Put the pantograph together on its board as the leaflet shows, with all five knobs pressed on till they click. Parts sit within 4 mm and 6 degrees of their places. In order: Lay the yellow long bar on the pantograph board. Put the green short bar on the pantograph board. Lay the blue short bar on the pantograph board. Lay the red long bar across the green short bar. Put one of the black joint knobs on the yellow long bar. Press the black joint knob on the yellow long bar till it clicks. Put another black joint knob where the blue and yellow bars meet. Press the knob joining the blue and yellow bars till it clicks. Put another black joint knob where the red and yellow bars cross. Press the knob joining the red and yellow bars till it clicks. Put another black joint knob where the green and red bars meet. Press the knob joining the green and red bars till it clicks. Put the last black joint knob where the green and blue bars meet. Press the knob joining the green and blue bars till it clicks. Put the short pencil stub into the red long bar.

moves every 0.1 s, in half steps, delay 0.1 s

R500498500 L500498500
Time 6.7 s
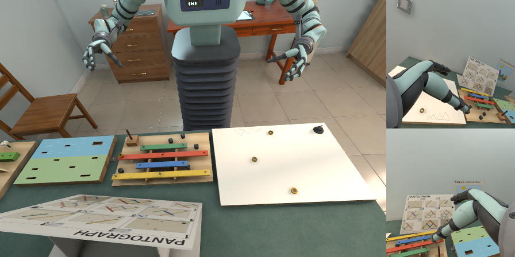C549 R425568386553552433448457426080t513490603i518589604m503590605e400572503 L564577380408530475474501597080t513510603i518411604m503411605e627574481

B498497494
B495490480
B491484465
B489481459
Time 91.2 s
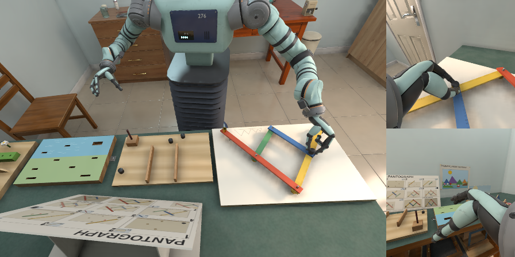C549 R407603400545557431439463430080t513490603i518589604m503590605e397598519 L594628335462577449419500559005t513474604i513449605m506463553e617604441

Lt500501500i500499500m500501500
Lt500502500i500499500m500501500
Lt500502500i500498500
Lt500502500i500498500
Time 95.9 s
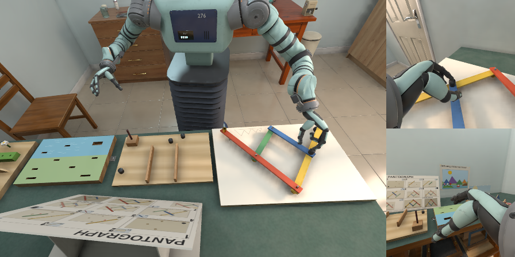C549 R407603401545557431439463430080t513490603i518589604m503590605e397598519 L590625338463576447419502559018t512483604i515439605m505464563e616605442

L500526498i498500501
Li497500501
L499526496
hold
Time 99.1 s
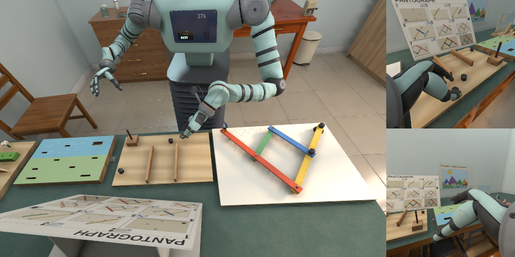C549 R407603400545557431439463430080t513490603i518589604m503590605e397598520 L482631363436576513520500598016t513481604i513441605m505464562e581616410

hold
L502510502
L504522503
L502522502
L502518502
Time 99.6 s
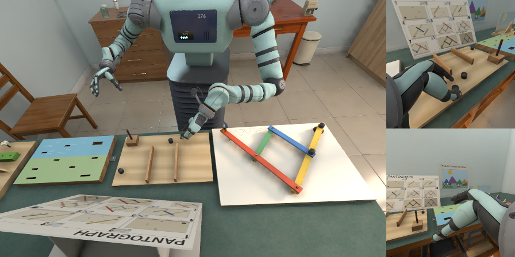C549 R407603400545557431439463430080t513490603i518589604m503590605e397598520 L482634363436576513520500598016t513481604i513441605m505464562e581617412

L502510502
hold
hold
Lt500498500i500503500
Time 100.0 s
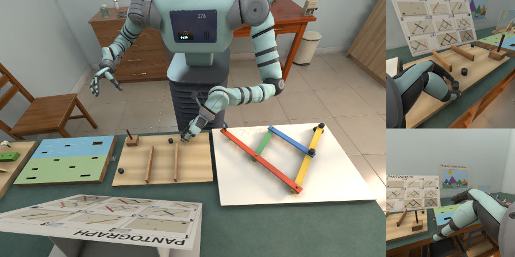C549 R407603400545557431439463430080t513490603i518589604m503590605e397598520 L482637363436576513520500598016t513481604i513441605m505464562e581618413

Lt500496500i500506500
hold
Lt500496500i500506500
Lt500496500i500506500
Li500506500
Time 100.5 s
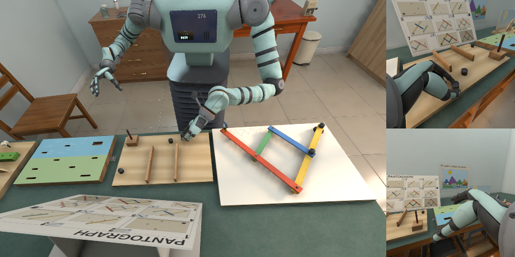C549 R407603400545557431439463430080t513490603i518589604m503590605e397598520 L482637363436576513520500598009t513477604i513446606m505464562e581618413

Lt500499500
Lt500497499i501505498m500500499
Lt501492498i502508497m500500498
Lt501490497i502509496m500500497
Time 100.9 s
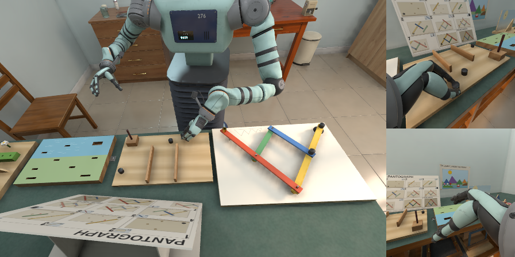C549 R407603400545557431439463430080t513490603i518589604m503590605e397598520 L482637363436576513520500598007t513477605i513450606m505464562e581618413

Lt501489497i501509497
Lm500500497
hold
Lt501491498m500500497
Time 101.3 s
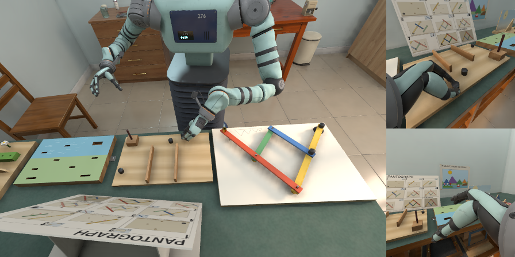C549 R407603400545557431439463430080t513490603i518589604m503590605e397598520 L482637363436576513520500598005t513475604i513451605m505463559e581618413

hold
L502492500
L502468500m500500497
L502444502
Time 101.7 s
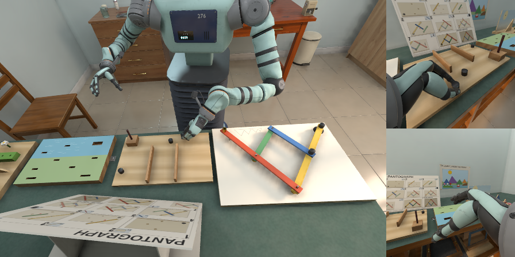C549 R407603400545557431439463430080t513490603i518589604m503590605e397598520 L482635363436576513520500598005t513475604i513451605m505463557e581618413

L502442502
L502452502500502500500
L500472502m500499498
hold
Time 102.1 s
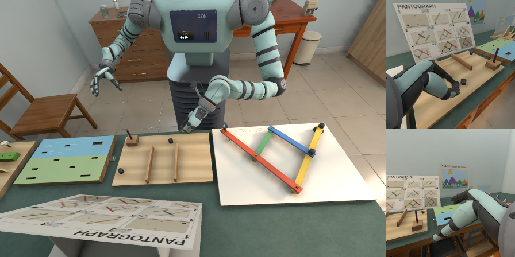C549 R407603400545557431439463430080t513490603i518589604m503590605e397598520 L482625363436576513521500598005t513475604i513451605m505463554e581615409

L502496502
hold
L506494499500498500500
L529488484500492500500e519490497
L555482468500484500500e535486499
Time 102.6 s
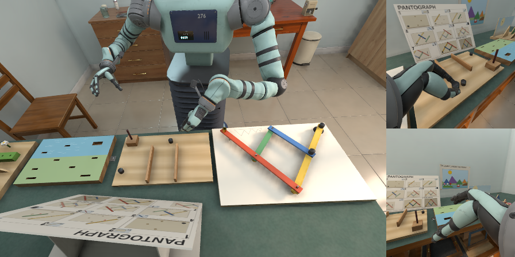C549 R407603400545557431439463430080t513490603i518589604m503590605e397598520 L483624363436576513520500598006t513475604i513451605m505462553e581615408

L573478458500478500500e540486504
L580476451500476500500e541484508
L582478450500476500500e541482510
L584484450498474500500e539484512
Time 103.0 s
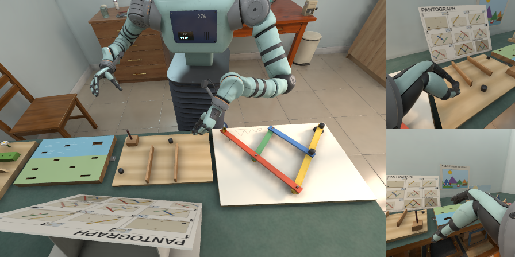C549 R407603400545557431439463430080t513490603i518589604m503590605e397598520 L497620353435576504505500600006t513475604i513451605m505462552e589611409

L584490450498474500500
L584494450500474500500
L584496450500474500500
L584498450500474500500
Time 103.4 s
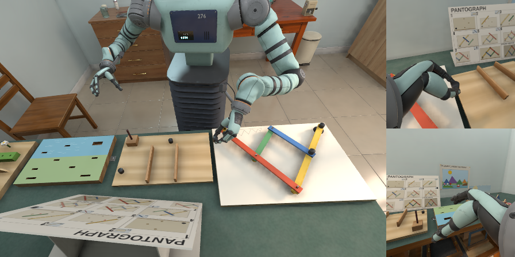C549 R407603400545557431439463430080t513490603i518589604m503590605e397598520 L516618341435576491486500599006t513475604i513451605m505462552e598608411

L582498452500474500500
L582500450498474498500
L582500450498474498500
L582498450500474500500
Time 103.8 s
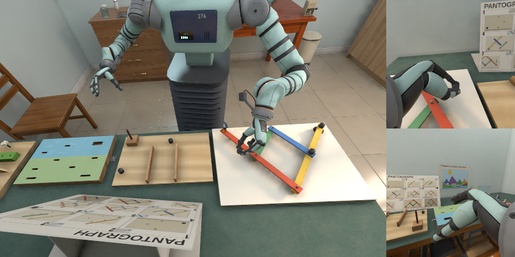C549 R407603400545557431439463430080t513490603i518589604m503590605e397598520 L534618329439576479467500594006t513475604i513451605m505462552e603605413

L582498450500474500500
L582500450498474498500
L580500451498474498500e505488491
L578500451498474500500e502488486
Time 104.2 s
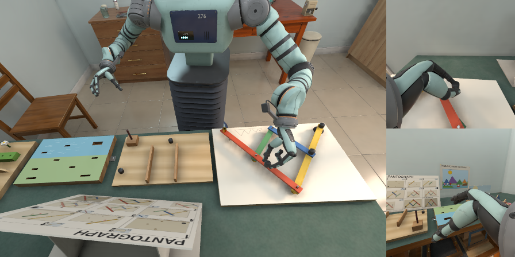C549 R407603400545557431439463430080t513490603i518589604m503590605e397598520 L553618316444576467449500586006t513475604i513451605m505462552e605603413

L571506456500476500500e496492487
L560514464500480500500
L540524476498486498500
L520530489498492498500
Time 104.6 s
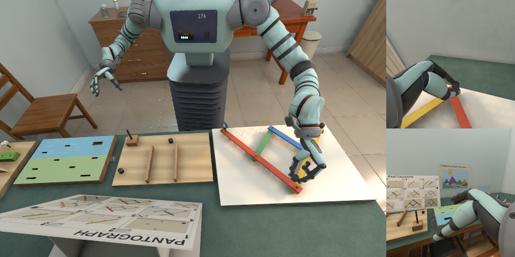C549 R407603400545557431439463430080t513490603i518589604m503590605e397598520 L569620306450576458435500576006t513475604i513451605m505462552e605601410

L507520497
hold
hold
hold
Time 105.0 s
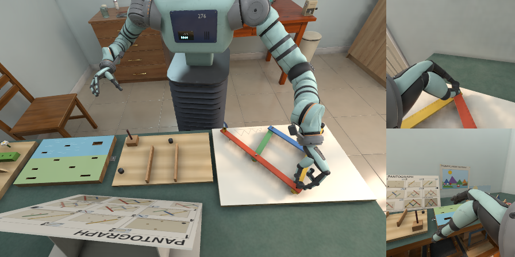C549 R407603400545557431439463430080t513490603i518589604m503590605e397598520 L572625304452576456433501574006t513475604i513451605m505462552e603602410

hold
hold
L498496502
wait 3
L502498502
hold
L501500504
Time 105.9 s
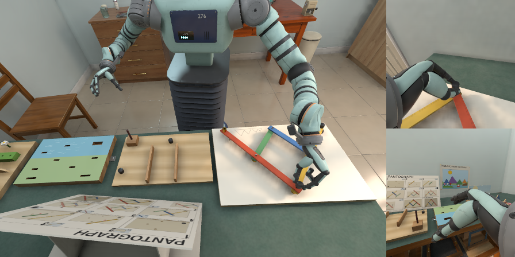C549 R407603400545557431439463430080t513490603i518589604m503590605e397598520 L571625304452576456433501574006t513475604i513451605m505462552e603602410

L499504504
L500508502
L502512502
L502508502
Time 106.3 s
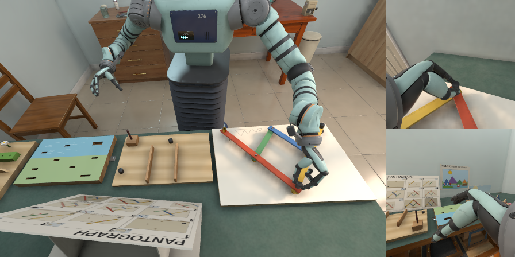C549 R407603400545557431439463430080t513490603i518589604m503590605e397598520 L571627304452576456433501574006t513475604i513451605m505462552e603603411

hold
hold
hold
Lt501495499i501504499
Lt500501500i500501500
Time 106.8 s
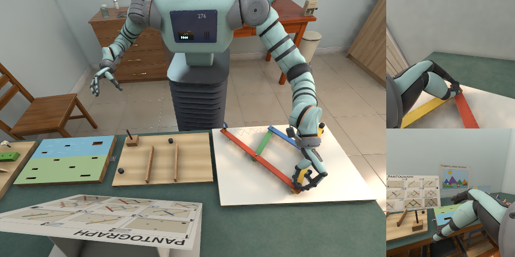C549 R407603400545557431439463430080t513490603i518589604m503590605e397598520 L572628304452576456433501574006t513475604i513451605m505462552e603603411

Li500499500
Lt500502500i500498500
Lt500502500i500498500
Lt500503500i499497500
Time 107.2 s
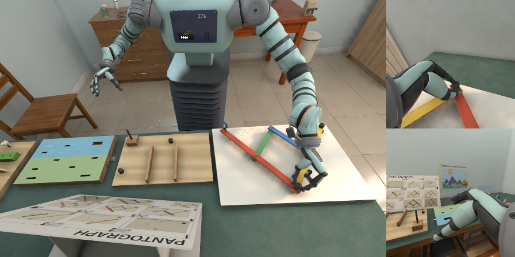C549 R407603400545557431439463430080t513490603i518589604m503590605e397598520 L572628304452576456433501574009t513477604i513449606m505462552e603603411

Lt500505500i499493500m500501504
Lt500503500
Lt500501500m500501507
Lm500500504
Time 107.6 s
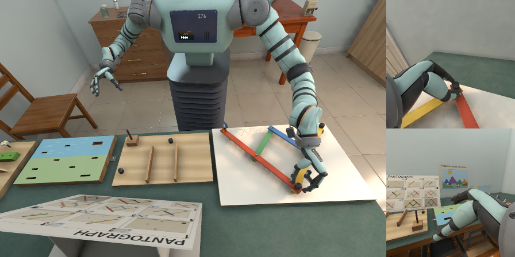C549 R407603400545557431439463430080t513490603i518589604m503590605e397598520 L572628304452576456433501574015t513481604i512443606m505463555e603603411

hold
Lm500500502
L497488504m500500503
L495470507m500500502
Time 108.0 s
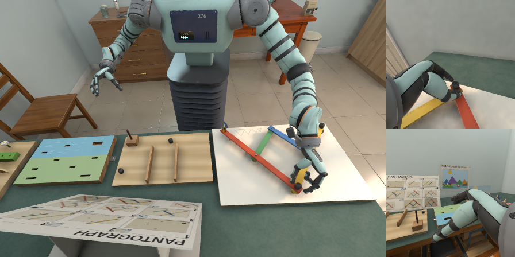C549 R407603400545557431439463430080t513490603i518589604m503590605e397598520 L572628304452576456433501574015t513481604i512441606m505464559e603603411

L490470513m500500502
L481486521
L481502521
L490512511
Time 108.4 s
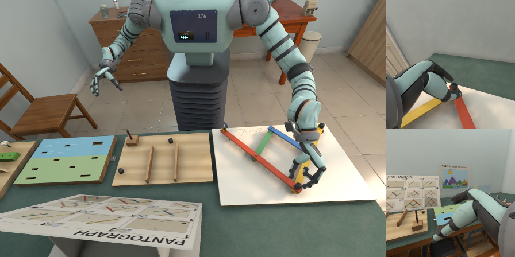C549 R407603400545557431439463430080t513490603i518589604m503590605e397598520 L569624307452576456433501574015t513481604i512441606m505464562e603603412

L497520504
L498528502i500503499
L498528502i500505499
Li499508498
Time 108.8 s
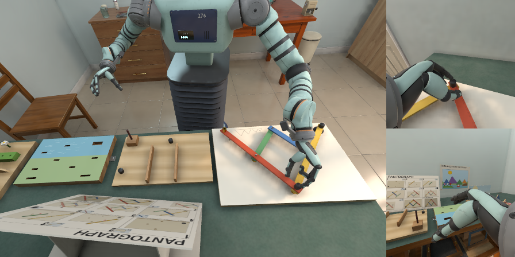C549 R407603400545557431439463430080t513490603i518589604m503590605e397598519 L568626308453576455433502574018t513481604i513435606m505464562e602605413

L496516499i499509499
Li499511499
Li499511499
Li499512499
Li499513499
Li499514498
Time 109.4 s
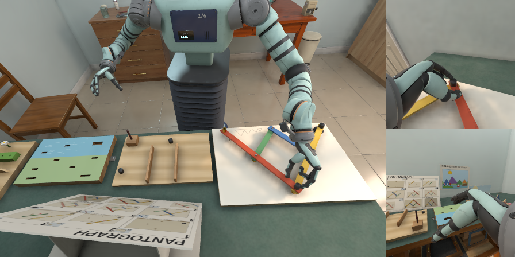C549 R407603400545557431439463430080t513490603i518589604m503590605e397598519 L569626308453576454432503574018t513481604i514436606m505464562e602605413

Li499514498
L493514503i499515498
L491504503i499516498
L491496505
L493488505i500517497
L493484505t500502500i500515497
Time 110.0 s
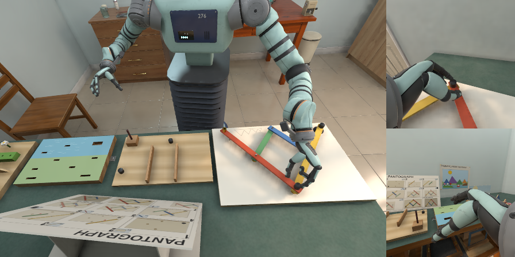C549 R407603400545557431439463430080t513490603i518589604m503590605e397598519 L568626308453576455432502574017t513481604i512437606m505464562e602605413

L493486507i501515496
hold
Li499496500
Li499489502
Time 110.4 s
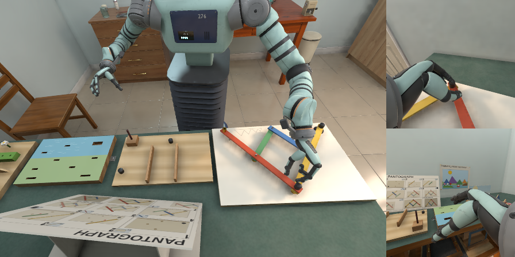C549 R407603400545557431439463430080t513490603i518589604m503590605e397598520 L567624309453576456433501574012t512482604i514451603m505464562e603605413

Li499488502
hold
hold
hold
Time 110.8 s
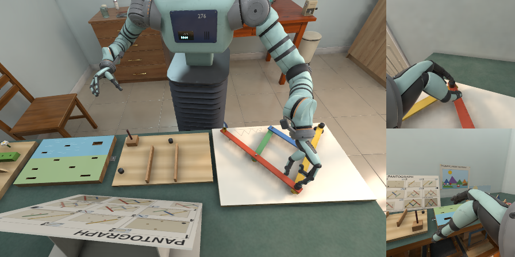C549 R407603400545557431439463430080t513490603i518589604m503590605e397598520 L568624309452576456433501574018t512482604i513440605m505464562e603604413

hold
hold
L500504500e504496499
L500510500
L500512502
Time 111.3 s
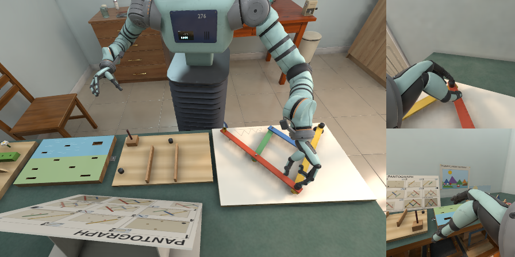C549 R407603400545557431439463430080t513490603i518589604m503590605e397598520 L567625308452576456433501574018t512483604i513439605m505464562e603604413

L500516502
L500522500i499499501
L500526500
L500526500
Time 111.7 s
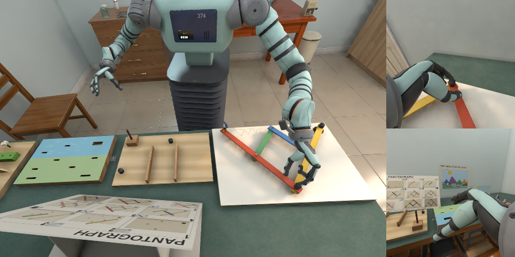C549 R407603401545556431439463430080t513490603i518589604m503590605e397598519 L568625309453575454433502574018t512483604i514440605m505464562e603605413

Li498499501
Li496499500
hold
L499520496
L498492498i495499501
L494464499506504503500i496499501
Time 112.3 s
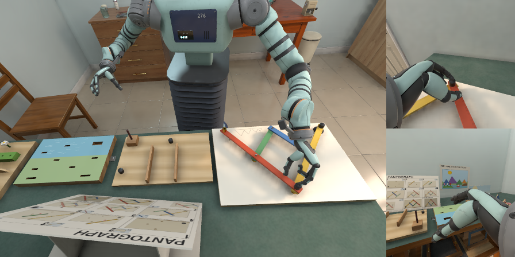C549 R407603401545556431439463430080t513490603i518589604m503590605e397598519 L568625309453575454433503574019t512483604i515439605m505464562e603605413

L472454510504516503500
L445462528502528500500i500501499
L432476538500534500500i501502499
L428490538500538500500t500498500i501503499
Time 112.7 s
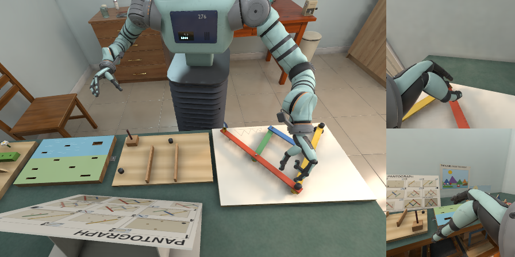C549 R407603400545557431439463430080t513490603i518589604m503590605e397598520 L561619311448576461441501581019t512483604i511438606m505464562e605602412

L428498534500538500500t500496499i501507499
L428500534502538502500t500498500i500502500
L426500536502538502500t500498500i500502500
L426498536500538500500t501494499i501505499m500500498
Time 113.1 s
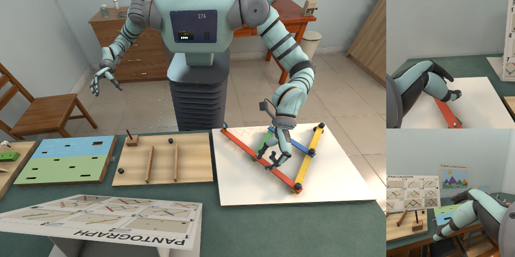C549 R407603400545557431439463430080t513490603i518589604m503590605e397598520 L545618320439576478466501594014t513480604i513443605m505464562e605601411

L426498536500538500500t500501500i500499500m500499500
L426498536500538500500m500500501
L426500536500538502500t500503501
L426500536500538502500
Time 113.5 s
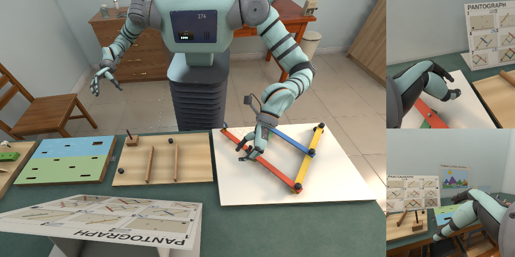C549 R407603400545557431439463430080t513490603i518589604m503590605e397598520 L528618328436577495493501600013t513479604i513443605m506463562e603600408

L426500536500538500500
L426498536500538500500
L426498536500538500500
L426498534500538500500
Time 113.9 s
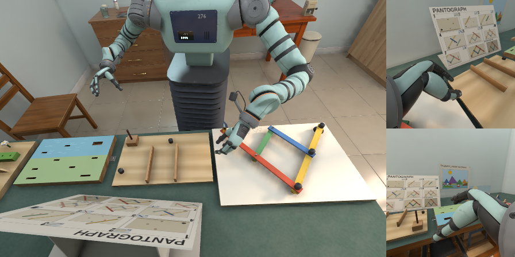C549 R407603400545557431439463430080t513490603i518589604m503590605e397598520 L512619336437577513522501598015t513480605i513441605m506464563e598600403

L424498535502538502500
L426500536502538502500
L426498534500536500500
L426498534500536500500
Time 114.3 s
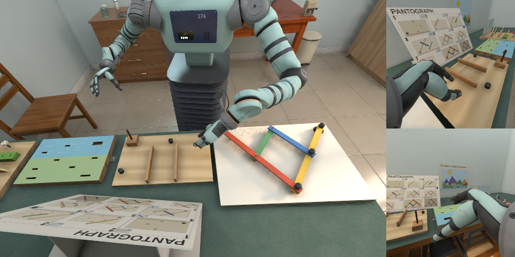C549 R407603400545557431439463430080t513490603i518589604m503590605e397598520 L495619344444576531549500587015t513480605i513441605m506464563e589599396

L426502536500538500500
L426506536500536500500
L431518532500532500500
L439530529498530500500
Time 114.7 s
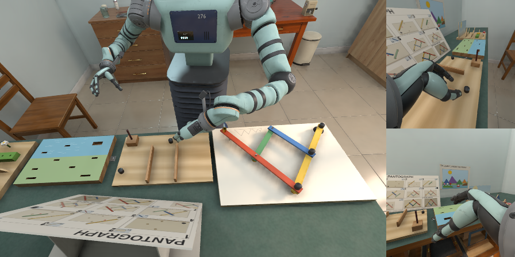C549 R407603400545557431439463430080t513490603i518589604m503590605e397598520 L479621352455577546571500570015t513480605i513441605m506464563e575599390

L463538519498518502500
L486540510500508502500
L499524506
L502506502
